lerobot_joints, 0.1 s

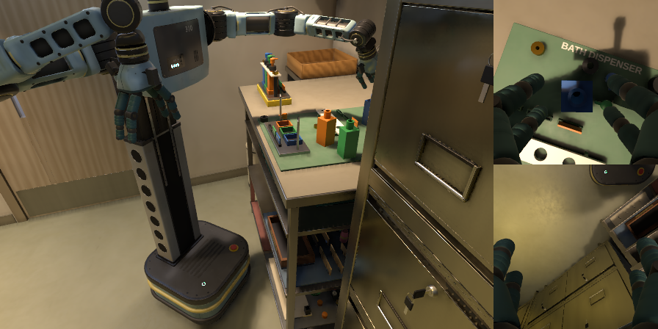R joints 103 95 -80 137 -73 107 134, 302 -329 1142, 0 0 -100, 0 100 0, 112, tips 19 -66 131, 19 66 131, -19 66 131, -19 -66 131. L joints 86 51 -90 64 -118 78 -14, 623 475 1030, 24 40 -88, 85 -53 0, 59, tips 18 37 131, 19 -37 131, -19 -38 131, -19 38 131. Torso joints 773. Base. Camera 822 -736 1402, -47 71 -52, 85 52 -6
{"right_j1.pos": 103.2, "right_j2.pos": 94.7, "right_j3.pos": -79.6, "right_j4.pos": 136.7, "right_j5.pos": -73.2, "right_j6.pos": 106.7, "right_j7.pos": 134.4, "right_grip.pos": 100, "right_thumb_x.pos": 18.6, "right_thumb_y.pos": -65.9, "right_thumb_z.pos": 131.2, "right_index_x.pos": 18.6, "right_index_y.pos": 65.7, "right_index_z.pos": 131.2, "right_middle_x.pos": -18.6, "right_middle_y.pos": 65.7, "right_middle_z.pos": 131.2, "right_ring_x.pos": -18.6, "right_ring_y.pos": -65.7, "right_ring_z.pos": 131.2, "left_j1.pos": 86.0, "left_j2.pos": 50.6, "left_j3.pos": -90.3, "left_j4.pos": 64.0, "left_j5.pos": -118.1, "left_j6.pos": 77.9, "left_j7.pos": -14.3, "left_grip.pos": 53, "left_thumb_x.pos": 18.2, "left_thumb_y.pos": 37.5, "left_thumb_z.pos": 130.7, "left_index_x.pos": 18.6, "left_index_y.pos": -37.5, "left_index_z.pos": 130.8, "left_middle_x.pos": -18.6, "left_middle_y.pos": -37.6, "left_middle_z.pos": 130.9, "left_ring_x.pos": -18.6, "left_ring_y.pos": 37.5, "left_ring_z.pos": 130.7, "t1.pos": 773.5, "forward.pos": 0.0, "left.pos": 0.0, "turn_left.pos": 0.0}

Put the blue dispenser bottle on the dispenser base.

{"right_j1.pos": 103.2, "right_j2.pos": 94.7, "right_j3.pos": -79.6, "right_j4.pos": 136.7, "right_j5.pos": -73.1, "right_j6.pos": 106.7, "right_j7.pos": 134.4, "right_grip.pos": 100, "right_thumb_x.pos": 18.6, "right_thumb_y.pos": -65.8, "right_thumb_z.pos": 131.2, "right_index_x.pos": 18.6, "right_index_y.pos": 65.7, "right_index_z.pos": 131.2, "right_middle_x.pos": -18.6, "right_middle_y.pos": 65.7, "right_middle_z.pos": 131.2, "right_ring_x.pos": -18.6, "right_ring_y.pos": -65.7, "right_ring_z.pos": 131.2, "left_j1.pos": 85.4, "left_j2.pos": 50.2, "left_j3.pos": -90.4, "left_j4.pos": 63.7, "left_j5.pos": -118.3, "left_j6.pos": 77.2, "left_j7.pos": -14.1, "left_grip.pos": 53, "left_thumb_x.pos": 18.2, "left_thumb_y.pos": 38.2, "left_thumb_z.pos": 130.8, "left_index_x.pos": 18.6, "left_index_y.pos": -38.6, "left_index_z.pos": 130.3, "left_middle_x.pos": -18.6, "left_middle_y.pos": -38.1, "left_middle_z.pos": 131.1, "left_ring_x.pos": -18.6, "left_ring_y.pos": 38.3, "left_ring_z.pos": 130.6, "t1.pos": 773.4, "forward.pos": 0.1, "left.pos": 0.0, "turn_left.pos": 0.0}
